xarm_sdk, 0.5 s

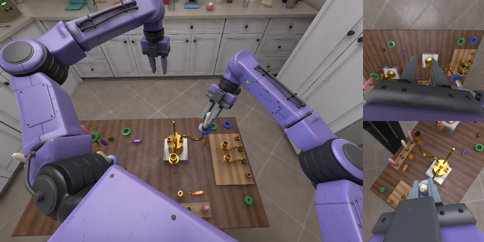R 443 99 324, -55 18 -81, 27 96 3, 22. L 520 361 406, -1 0 -100, 34 -94 0, 35. Base. Head 29 54. Camera 113 34 752, 51 28 -81, 48 -88 0
right.set_servo_cartesian([443.1, 98.6, 324.0, 177.6, -35.7, 165.7])
right.set_gripper_position(197)
left.set_servo_cartesian([520.5, 361.3, 405.8, 179.9, 0.4, 19.8])
left.set_gripper_position(320)
base.move(0.0, 0.0, 0.0)
head.move(28.6, 54.3)

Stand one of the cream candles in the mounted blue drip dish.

right.set_servo_cartesian([442.5, 100.1, 305.8, 177.6, -35.7, 165.7])
right.set_gripper_position(0)
left.set_servo_cartesian([521.2, 361.8, 405.2, 179.9, 0.4, 19.8])
head.move(28.5, 54.3)
